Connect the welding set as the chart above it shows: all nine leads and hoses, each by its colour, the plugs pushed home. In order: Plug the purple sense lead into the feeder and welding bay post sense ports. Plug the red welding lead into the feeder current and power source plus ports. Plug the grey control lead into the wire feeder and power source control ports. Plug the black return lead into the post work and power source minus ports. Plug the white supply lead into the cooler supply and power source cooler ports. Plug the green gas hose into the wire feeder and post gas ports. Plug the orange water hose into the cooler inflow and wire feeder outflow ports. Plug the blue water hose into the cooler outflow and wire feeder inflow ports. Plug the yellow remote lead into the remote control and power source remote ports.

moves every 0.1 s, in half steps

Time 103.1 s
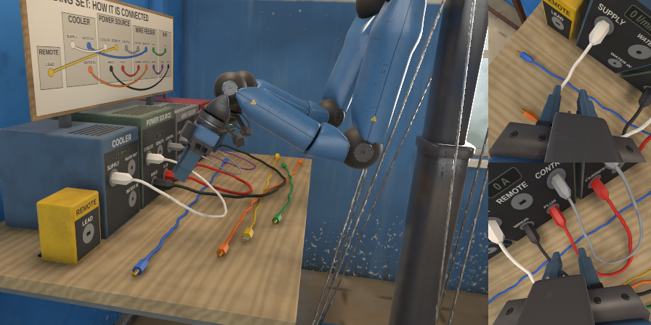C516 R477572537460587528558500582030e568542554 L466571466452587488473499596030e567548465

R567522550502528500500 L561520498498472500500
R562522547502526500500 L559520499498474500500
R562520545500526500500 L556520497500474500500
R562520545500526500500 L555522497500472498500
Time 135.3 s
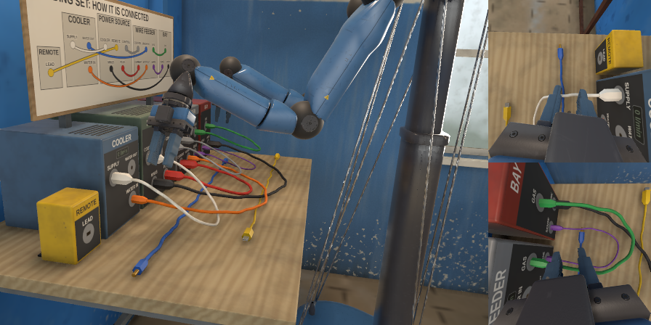C516 R481562623488586550599509510029e563540603 L455562461482587454407500537029e540538497

R516518517500526502500 L510518480498470500500
R513516514500522502500 L509516484498476500500
R508512509500516500500 L506510491500484500500
R505506505500508500500 L503506495500490500500
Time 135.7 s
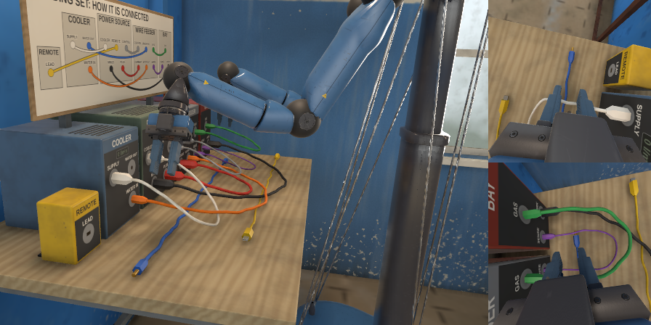C516 R484566627497586551599510489029e562540604 L457566457492587451401500516029e538537496

L502502498
hold
R500500500500500500500
L502500500
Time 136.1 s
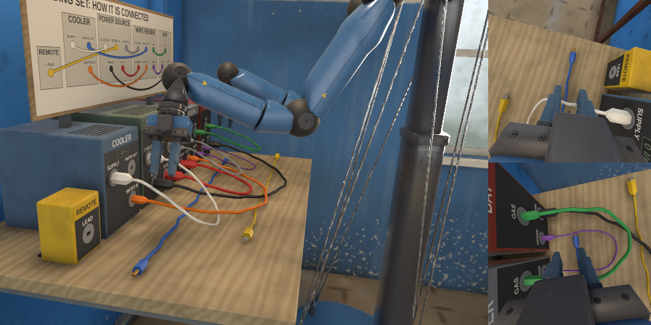C516 R485566627497586551599510488029e562540604 L457567456493587450401500514029e537537496

hold
L500500500
B500504500
B500514500
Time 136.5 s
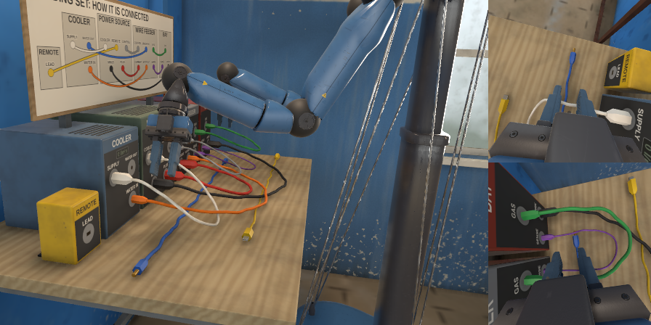C516 R485566627497586551599510488029e562540603 L457567456493586450401500514029e537537495

R502498498 B500527500
B500538500
B500542500
B500538500
